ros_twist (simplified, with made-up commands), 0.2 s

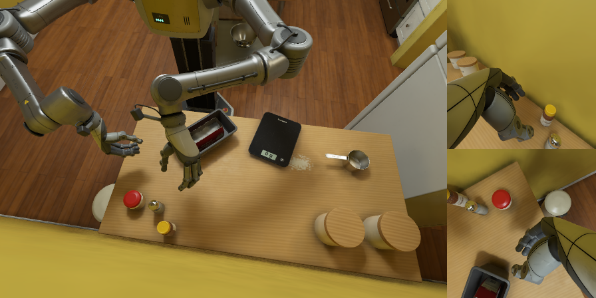R 651 -23 142, -26 78 -57, 43 -44 -79, 26, tips 15 29 134, 25 71 135, 6 72 135, -11 72 131. L 762 150 223, 51 -30 -81, -51 -86 1, 62, tips 12 -12 134, 25 -90 136, 7 -90 136, -11 -90 131. Camera 917 312 798, -41 -5 -91, -14 99 0

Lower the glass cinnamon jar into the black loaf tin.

right_twist: {linear: {x: 0.000, y: 0.000, z: 0.000}, angular: {x: 0.00, y: 0.00, z: 0.00}}
right_gripper: {position: 0.026}
right_thumb: {thumb_x: 0.000, thumb_y: 0.000, thumb_z: 0.000}
right_index: {index_x: 0.000, index_y: 0.000, index_z: 0.000}
right_middle: {middle_x: 0.000, middle_y: 0.000, middle_z: 0.000}
right_ring: {ring_x: 0.000, ring_y: 0.000, ring_z: 0.000}
left_twist: {linear: {x: 0.257, y: -0.050, z: -0.013}, angular: {x: -0.06, y: -0.09, z: 0.28}}
left_gripper: {position: 0.062}
left_thumb: {thumb_x: 0.000, thumb_y: 0.000, thumb_z: 0.000}
left_index: {index_x: 0.000, index_y: 0.000, index_z: 0.000}
left_middle: {middle_x: 0.000, middle_y: 0.000, middle_z: 0.000}
left_ring: {ring_x: 0.000, ring_y: 0.000, ring_z: 0.000}
